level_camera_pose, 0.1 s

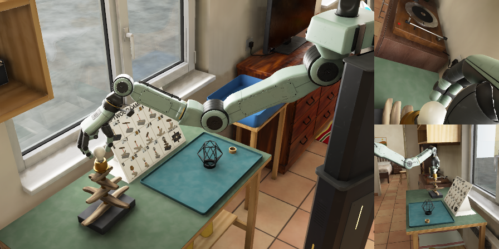R -328 883 1249, 1 100 1, -91 1 -42, 47, tips 19 23 149, 31 89 149, 8 89 150, -13 48 79. Base. Camera 1196, 0 53 85, 100 0 0
R418721562501600501409501458047t500500500i500500500m500500500r500500500 B500500500

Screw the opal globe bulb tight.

R418721562501600500424500435047
